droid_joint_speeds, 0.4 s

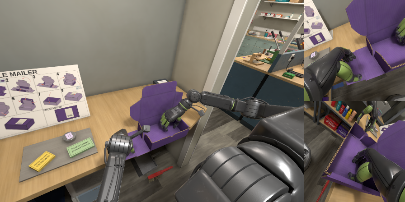R joints 56 20 -69 83 78 -62 -41, 466 33 877, 6 1 -100, -3 100 1, 38, tips 16 19 124, 21 70 125, 4 74 125, -12 75 121, -28 77 109. L joints -10 50 0 124 43 -60 41, 412 285 900, 8 -34 -94, -99 -13 -4, 59, tips 15 -11 125, 21 -84 126, 4 -84 126, -13 -85 122, -27 -83 110. Torso joints 472. Base. Camera 8 404 1454, 73 -37 -58, -39 -91 10

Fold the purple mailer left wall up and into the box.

[0.00, 0.00, 0.00, 0.00, 0.00, 0.00, 0.00, 0.61, 0.000, 0.000, 0.000, 0.000, 0.000, 0.000, 0.000, 0.000, 0.000, 0.000, 0.000, 0.000, 0.000, 0.000, 0.000, -1.00, 0.07, 0.96, -0.07, 1.01, 0.40, -0.48, 0.47, 0.000, -0.013, 0.000, 0.000, 0.010, 0.000, 0.000, 0.010, 0.000, 0.000, 0.010, 0.000, -0.001, 0.004, 0.000, 0.000, 0.000, 0.000, 0.000]
